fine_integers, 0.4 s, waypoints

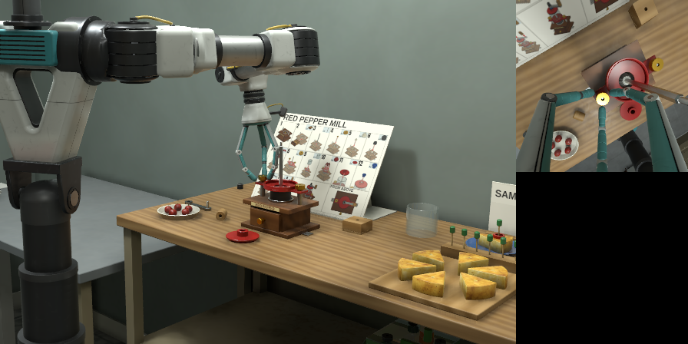R 595 -319 136, -7 -14 -99, -100 -5 8, 35, tips 0 -24 200, 21 12 200, -20 12 200. Base. Camera -1251 -803 566, 94 25 -21, 26 -96 1
59511,-31907,13602,21701,-20552,659,3476,0,-2391,19957,2065,1168,19954,-2041,1206,19965,0,0,0

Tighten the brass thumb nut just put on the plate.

59514,-31953,13654,21682,-20570,661,2159,0,-1498,19956,1758,944,19965,-1287,701,19966,-6,-14,0
